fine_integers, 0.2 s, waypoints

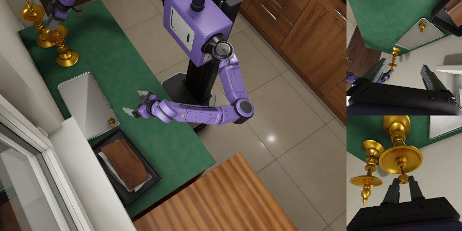R 661 -353 272, 63 -15 -77, 24 97 1, 28. L 534 215 259, 29 -76 -58, 93 36 0, 93. Base. Camera 752 721 1335, -28 -30 -91, -83 56 7
66086,-35275,27234,2957,24275,-1000,2832,53405,21457,25888,12842,18736,-6670,9330,0,0,0

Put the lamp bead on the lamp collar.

66044,-35267,26767,2960,24273,-999,1989,53391,21477,25891,12841,18734,-6670,9330,8,4,1
